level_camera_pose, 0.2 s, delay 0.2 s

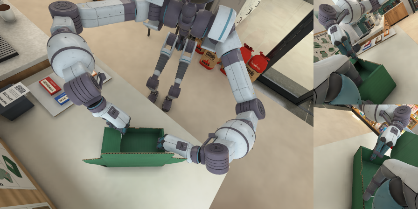R -73 651 257, -10 99 1, 91 10 -40, 10, tips 15 35 152, 24 77 154, 9 55 93. L 139 696 185, -30 95 9, 89 31 -32, 1, tips 24 -42 153, 25 -70 154, 9 -56 77. Base. Camera 740, 14 85 50, 99 -16 0
R482663314490599501591510460010t500500500i500500500m500500500 L535674296470595509589531468001t500500500i500500500m500500500 B500500500

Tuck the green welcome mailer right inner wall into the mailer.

R486665322489599503586511449000t503519495i499509502 L534676297470595510589531467000t498491498i501505498m500500502
